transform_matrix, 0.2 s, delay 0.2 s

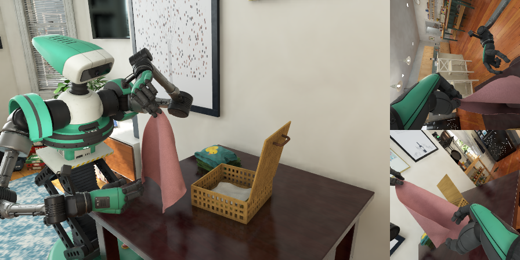R 552 -114 902, -34 93 -13, 94 34 1, 41, tips 15 19 125, 23 75 125, 7 75 125, -10 40 66, -21 39 60. L 577 -13 1114, 66 13 -74, -30 95 -9, 0, tips 13 -40 125, 24 -49 125, 4 -48 125, -10 -43 56, -22 -42 51. Camera 1264 -603 1352, -63 71 -32, 75 66 -3
right matrix: -0.054 0.940 -0.337 0.552 0.121 0.342 0.932 -0.114 0.991 0.010 -0.133 0.902; gripper: 0.041; thumb: 0.015 0.019 0.125; index: 0.023 0.075 0.125; middle: 0.007 0.075 0.125; ring: -0.010 0.040 0.066; little: -0.021 0.039 0.060
left matrix: -0.692 -0.299 0.657 0.577 -0.283 0.950 0.134 -0.013 -0.664 -0.093 -0.742 1.114; gripper: 0.000; thumb: 0.013 -0.040 0.125; index: 0.024 -0.049 0.125; middle: 0.004 -0.048 0.125; ring: -0.010 -0.043 0.056; little: -0.022 -0.042 0.051

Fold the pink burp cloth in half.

right matrix: -0.065 0.898 -0.436 0.551 0.093 0.440 0.893 -0.092 0.994 0.017 -0.112 0.899
left thumb: 0.017 -0.060 0.117; index: 0.021 -0.040 0.122; middle: 0.005 -0.039 0.121; little: -0.021 -0.042 0.051
